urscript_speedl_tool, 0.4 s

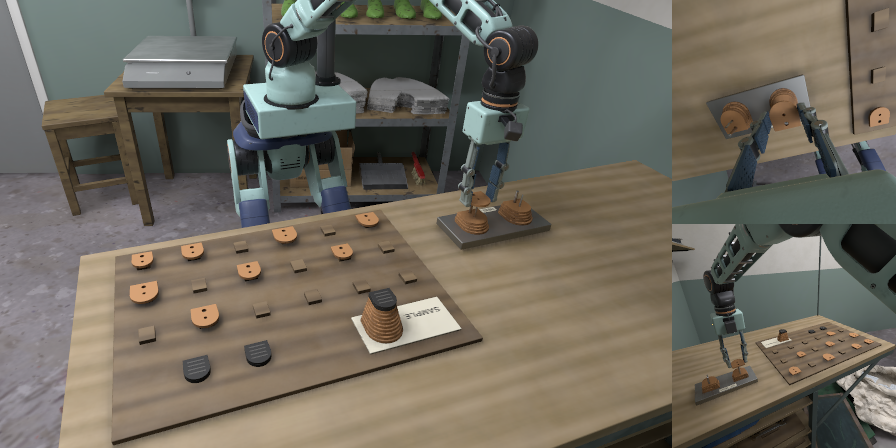R 299 487 844, 0 100 0, -94 0 -33, 48. Base. Camera 1407, 1 56 83, 100 -2 0

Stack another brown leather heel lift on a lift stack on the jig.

speedl(in_tool([-0.001, 0.000, 0.018, 0.00, 0.00, 0.00]), a=5)
rq_move(182)
set_base([0.000, 0.000, 0.000])
